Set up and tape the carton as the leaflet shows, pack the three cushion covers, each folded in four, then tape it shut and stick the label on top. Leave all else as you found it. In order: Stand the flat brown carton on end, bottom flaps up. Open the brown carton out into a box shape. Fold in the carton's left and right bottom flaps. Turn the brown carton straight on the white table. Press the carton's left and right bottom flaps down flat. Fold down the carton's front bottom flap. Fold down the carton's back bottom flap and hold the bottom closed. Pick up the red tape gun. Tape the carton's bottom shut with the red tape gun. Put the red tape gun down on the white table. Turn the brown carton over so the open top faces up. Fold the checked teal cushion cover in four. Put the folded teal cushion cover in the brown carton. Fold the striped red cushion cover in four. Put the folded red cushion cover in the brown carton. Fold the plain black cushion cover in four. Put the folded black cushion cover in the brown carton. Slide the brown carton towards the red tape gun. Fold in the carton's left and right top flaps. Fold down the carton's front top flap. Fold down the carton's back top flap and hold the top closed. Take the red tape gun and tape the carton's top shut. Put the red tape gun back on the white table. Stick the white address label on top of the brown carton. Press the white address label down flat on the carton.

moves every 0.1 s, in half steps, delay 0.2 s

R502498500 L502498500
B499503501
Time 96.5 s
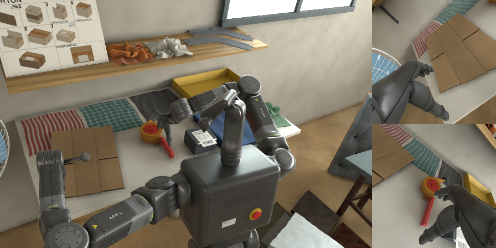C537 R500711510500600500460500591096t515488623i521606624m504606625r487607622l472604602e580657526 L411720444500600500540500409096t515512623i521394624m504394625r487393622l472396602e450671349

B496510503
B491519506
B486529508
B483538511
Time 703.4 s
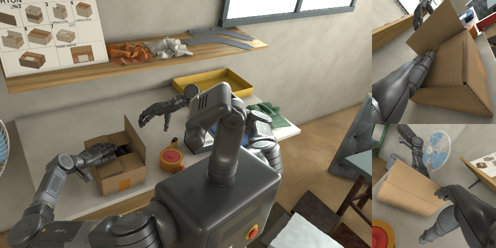C537 R488710520467594490411465472096t515488623i521606624m504606626r487607621l472604602e591678496 L438736479519592534452539421030t556396574i527357597m504347602r483355598l460377585e421692368

R484496480 L499508496r499506506
R484496480500502500500 L499508496r500508508
R484498480 L499508496r500507507
R485496482500502500500 L499508496r499503503
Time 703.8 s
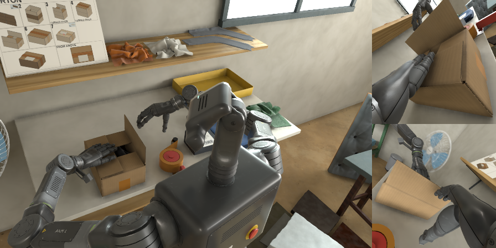C537 R485709517467594490411465472096t515488623i521606624m504606626r487607621l472604602e590678496 L438737479519592534452539421030t556396574i527357597m504347602r482356598l460377585e421693369

R490496488 Lr499503503
Lr499503503
Lr500503503
R502498498
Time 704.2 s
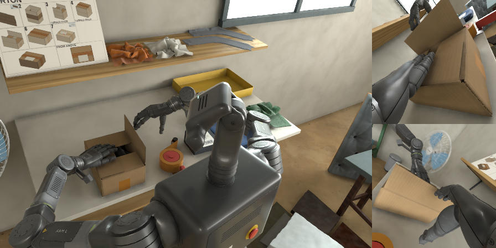C537 R483709514467594490410466473096t515488623i521606624m504606626r487607621l472604602e589678496 L438738479519592534452539421030t556396574i527357597m504347602r482356598l460377585e421693369

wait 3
L499502496
hold
R497498496
R490496492
R481496487e489494504
R479498485 Le496492503
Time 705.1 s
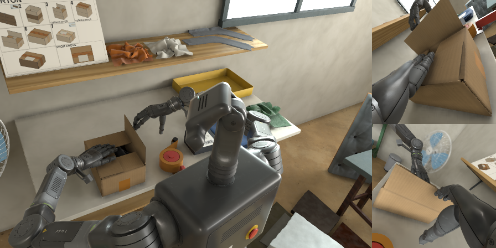C537 R482709514467594490410465473096t515488623i521606624m504606626r487607621l472604602e589678496 L438738479519592533452539421030t556396574i527357597m504347602r482355597l460377585e421693369

R479498485
R479500485i500502500 Lr500504504
R479502485
R479504485i501504499
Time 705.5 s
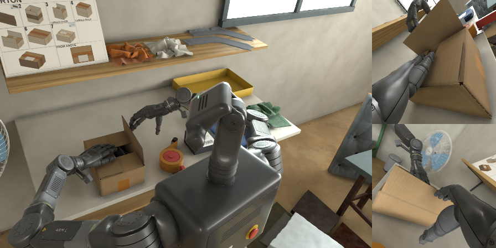C537 R478709512467594490410465473096t515488623i521603625m504606626r487607621l472604602e586678496 L437738479519592534452539421030t556396574i527357597m504347602r482355598l460377585e421692369

R479504485i501504498
R479506485
R479506487 Lr501503503
R481508485i500505498
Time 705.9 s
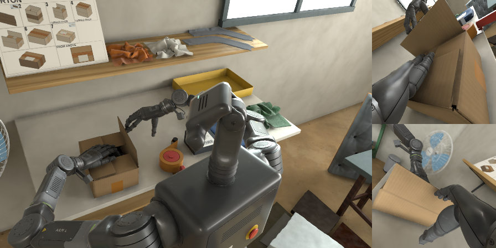C537 R474710509467594490410465473096t515488623i521603625m504606626r487607621l472604602e583679496 L437738479519592533452539421030t556396574i527357597m504347602r482357599l460377585e421692369

R481510485i500507497 Lr501502502
R483514487i501508497
R483516487 Lr501501501
R483520487i501507497
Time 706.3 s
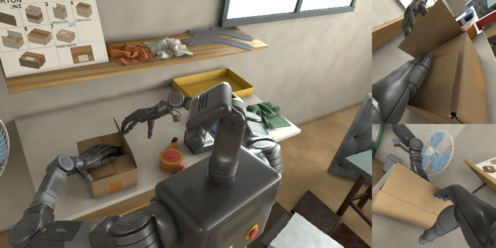C537 R470712507466594490410465473096t515488623i520604625m504606626r487607621l472604602e580680496 L437738479519592533452539421030t556396574i527357597m504347602r482358600l460377585e421692369

R486518488 Lr501500500
Ri501505498
R497508494 Lr501500500
Ri501503499 Lt500500501r501500500l500501501
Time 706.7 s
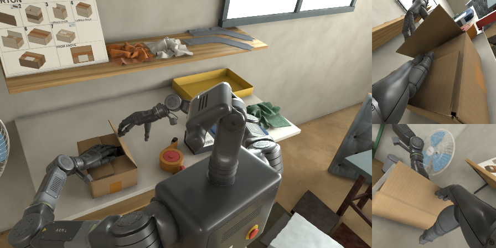C537 R467714506466593490411464473096t515488623i521608623m504606626r487607621l472604602e578681496 L437738479519592533452539421029t556396574i527357597m504347602r483358600l460376584e421692369

Ri501501500 Lr500499500
R499502496 Ll501502501
R499500496i501499501 Lr500498498
R504492497501502496500i501498501 Lr499499498l501502502
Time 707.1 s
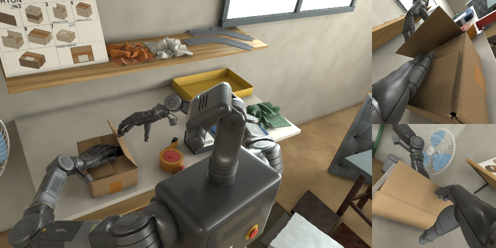C537 R467714506466593490411464473096t515488623i521610623m504606626r487607621l472604602e578681496 L438738479519592533452538421030t556396574i527357597m504347602r483356599l460377584e421692369

R508486501i501498501 Ll500499500
R510482500502502498500i501499501
R508480501500502500500 L499502496498500500500t499500501l500502503
R508480501500504500500i501501500
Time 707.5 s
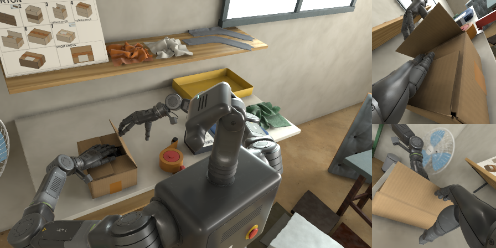C537 R469713506467594490410465474096t515488623i521606624m504606626r487607621l472604602e579680496 L438738479519592533452538421030t556396574i527357597m504347602r482355597l460376584e421692369

R508482501
Lt499500500
R502494500i500502499
Ll501502502
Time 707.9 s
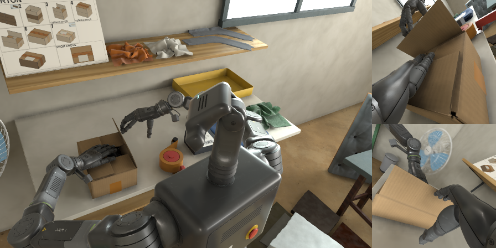C537 R470709507466594491409465476096t515488623i522604625m504606626r487607621l472604602e581679497 L437738478519593533452538421030t555396575i527357597m504347602r482355597l460377585e421692369

hold
Ri500505498
L502500498t499500500
Ri500506498 L500490498500502500500
L496478499t501500500l500503503
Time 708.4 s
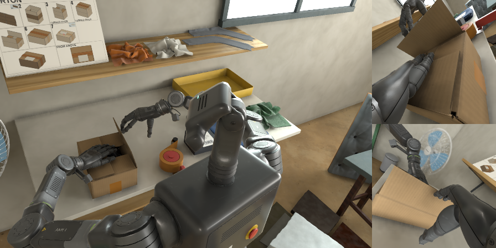C537 R470709507466594491409465476096t515488623i522603625m504606626r487607621l472604602e581678497 L437738479519593533452538421030t554396574i527357597m504347602r482355597l460377585e421692369

R499498496i499506498 L490462500502502498500t502500500
L486450499502502498500
L482444493l500502502
L477444488t501500500
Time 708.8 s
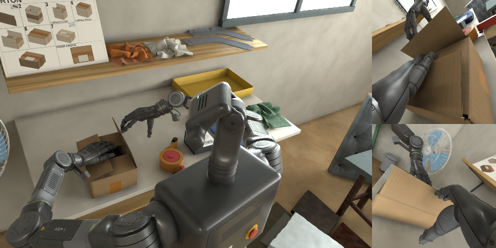C537 R470709507467594491409465476096t515488623i521607624m504606626r487607621l472604602e581678497 L436732479520592533451539422030t556396574i527357597m504347602r482355597l461379587e420691369

Ri501502499 L473446485498500500500l500498499
L470448481496502503500l500497497
L465456478494500503500t501500500e484466493
Ri501503499 L457468475492500503500t499500500e486468492
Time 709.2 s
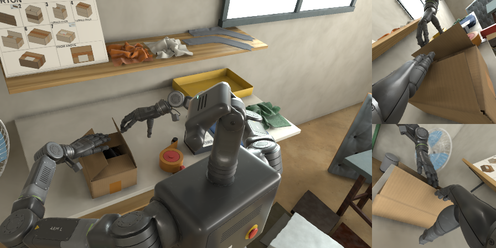C537 R470709507467594491409465476096t515488623i521607624m504606626r487607621l472604602e581678497 L431721476520592533451538422030t557396574i527357597m504347602r482355597l460378587e417686367

L453478474493500505500l500501501
L451484474491500506500t499500500l499498497
L449490475491500506500
Ri500501500 L446494473491500506500t498499500
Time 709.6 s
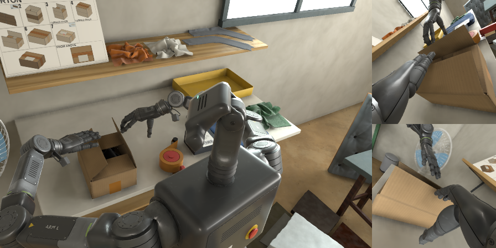C537 R470709507467594491409465476096t515488623i521608624m504606626r487607621l472604602e581678497 L421715471517594528449533420030t557397574i527357597m504347602r482355597l461380589e414679365

Ri499500500 L448504471491500506500t499499500
Ri500499500 L451512474493500505500t501500500
L455522476493500505500
L460530479492500503500
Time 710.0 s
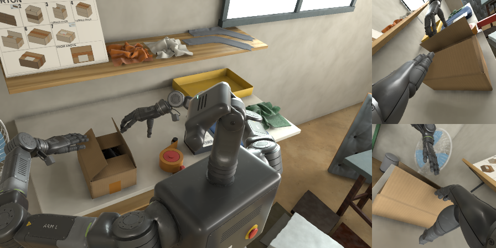C537 R470709507466594491409465476096t515488623i521607624m504606626r487607621l472604602e581678497 L408716465513597521448525418030t556396574i527357597m504347602r482355597l460379588e413676364

L469542485492500503500t499500500
L482550493493500505500e505506517
Ri500499500 L496554501493502505500
L501552504495502505500
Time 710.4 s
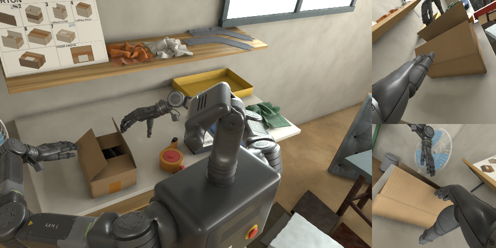C537 R470709507467594491409465476096t515488623i521606624m504606626r487607621l472604602e581678497 L401725462510598516447519417030t556396574i527357597m504347602r482355597l460379588e414678367

L507546503495502505500
Ri500497501 L507536503
Ri499495502 L506518501
Ri499494502 L504508499i500501502
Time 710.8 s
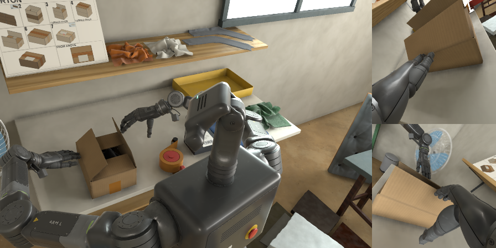C537 R470709507467594491409465476096t515488623i521605624m504606626r487607621l472604602e581678497 L402735463508599512446514417030t556396574i527356596m504347602r482355597l460379588e416680370

L502504500i501503504
Ri500503500 Li501503504
Ri501506499m500501500 L504502499i501504505
Ri501506499 L506508499i501505506
